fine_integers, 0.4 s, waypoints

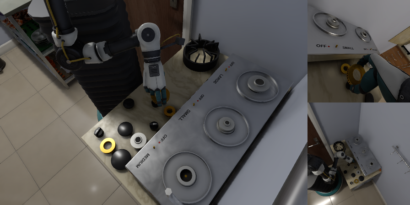R 284 -396 97, 0 -2 -100, 5 -100 2, 67, tips 15 6 124, 24 87 125, 6 88 125, -10 42 57, -22 41 51. Base. Camera 299 -801 683, -6 53 -84, 99 -3 -9
28359,-39560,9672,31242,774,-3,6715,1515,565,12432,2365,8723,12507,644,8837,12499,-962,4158,5693,-2151,4070,5143,0,0,0

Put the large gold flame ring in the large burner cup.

39936,-38494,12804,30726,5737,112,5221,1617,2269,12372,2277,7745,12499,606,8042,12408,-1060,4243,5606,-2129,4110,5097,2,-2,1
